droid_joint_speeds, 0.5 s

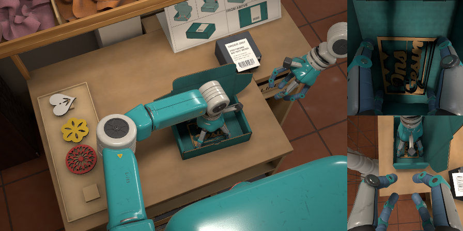R joints 66 82 -59 120 117 -60 95, 389 -218 193, 1 57 -82, 67 -62 -42, 40, tips 0 -27 124, 26 0 123, 0 27 123, -26 0 123. L joints 82 15 -85 81 -98 77 -53, 416 -25 16, 1 1 -100, -73 -68 -1, 126, tips 0 74 122, 73 0 123, 0 -73 123, -73 0 123. Torso joints 468. Base. Camera -56 225 1168, 43 -13 -89, -33 -94 -2

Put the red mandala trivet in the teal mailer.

[0.00, 0.00, 0.00, 0.00, 0.00, 0.00, 0.00, 0.68, 0.000, 0.000, 0.000, 0.000, 0.000, 0.000, 0.000, 0.000, 0.000, 0.000, 0.000, 0.000, 0.06, 0.03, 0.05, 0.06, 0.05, 0.06, 0.02, 0.00, 0.000, -0.004, 0.001, 0.000, 0.000, 0.000, 0.000, 0.002, 0.000, 0.000, 0.000, 0.000, 0.000, 0.000, 0.000, 0.000]
